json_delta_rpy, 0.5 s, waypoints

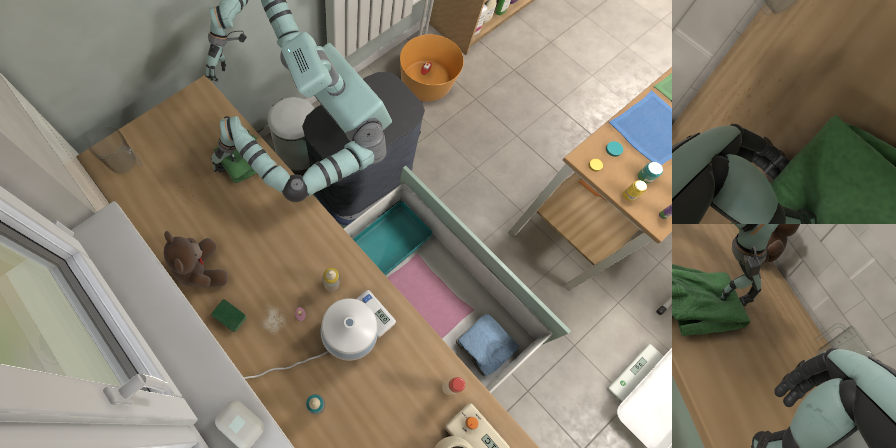R 416 -313 409, 0 0 -100, 92 40 0, 36, tips 13 15 104, 17 64 105, 3 64 106. L 566 -59 275, -20 1 -98, -98 4 21, 36, tips 12 -14 104, 18 -63 105, 3 -63 105. Base. Camera 732 912 1883, -20 -32 -93, -82 57 -1

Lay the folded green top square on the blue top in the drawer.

{"right": {"position": {"x": 0.3, "y": 0.2, "z": -0.1}, "rotation": {"roll": -0.3, "pitch": 0.1, "yaw": 0.2}, "thumb": {"thumb_x": -0.1, "thumb_y": 0.1, "thumb_z": 0.0}, "index": {"index_x": 0.5, "index_y": 0.1, "index_z": 0.0}, "middle": {"middle_x": 0.0, "middle_y": -0.1, "middle_z": 0.0}}, "left": {"position": {"x": -1.7, "y": 0.3, "z": -0.8}, "grip": 0.14, "thumb": {"thumb_x": 0.0, "thumb_y": -7.1, "thumb_z": 0.2}, "index": {"index_x": 0.0, "index_y": 9.4, "index_z": 0.1}, "middle": {"middle_x": 0.0, "middle_y": 9.5, "middle_z": 0.1}}, "base": {"forward": -0.6, "left": 0.0, "turn_left": 0.0}}
